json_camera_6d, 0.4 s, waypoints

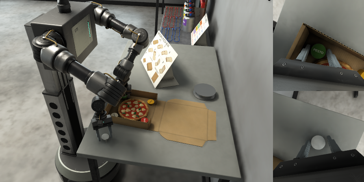R -178 262 1272, 13 93 33, -93 23 -28, 57. L -89 38 1561, 0 52 85, 100 0 0, 57. Base. Camera 1022, 0 -78 -62
{"right": {"position": [-0.178, 0.262, 1.272], "rotation": [0.342, 0.275, -0.899, -0.931, 0.231, -0.283], "gripper": 0.057}, "left": {"position": [-0.089, 0.038, 1.561], "rotation": [-0.001, -0.854, 0.520, 1.000, -0.003, -0.003], "gripper": 0.057}, "base": [0.000, 0.000, 0.000]}

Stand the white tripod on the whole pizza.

{"right": {"position": [-0.178, 0.262, 1.272], "rotation": [0.342, 0.273, -0.899, -0.930, 0.232, -0.283], "gripper": 0.052}, "left": {"position": [-0.089, 0.037, 1.561], "rotation": [-0.001, -0.853, 0.522, 1.000, -0.002, -0.002], "gripper": 0.057}, "base": [0.000, 0.000, 0.000]}
